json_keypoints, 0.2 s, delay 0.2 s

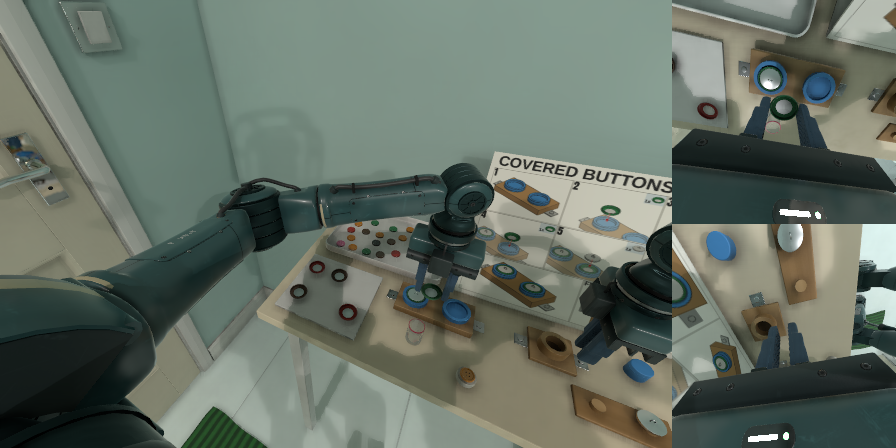R 480 -190 84, 0 1 -100, -100 -1 0, 13. L 490 43 81, 0 0 -100, 1 -100 0, 37. Base. Camera 106 41 487, 70 37 -60, 47 -88 0
{"right": {"points": [479.6, -191.7, 203.9, 496.6, -190.1, 84.0, 463.5, -190.6, 83.9]}, "left": {"points": [489.9, 42.3, 201.4, 490.1, 14.2, 81.3, 489.8, 71.1, 81.5]}, "base": [0.0, 0.0, 0.000]}

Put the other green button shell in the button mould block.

{"right": {"points": [469.8, -277.7, 197.2, 487.3, -277.0, 77.3, 454.2, -277.5, 77.0]}, "left": {"points": [509.2, -9.3, 183.0, 510.2, -36.4, 63.0, 509.9, 17.4, 62.9]}, "base": [0.0, -0.1, 0.000]}
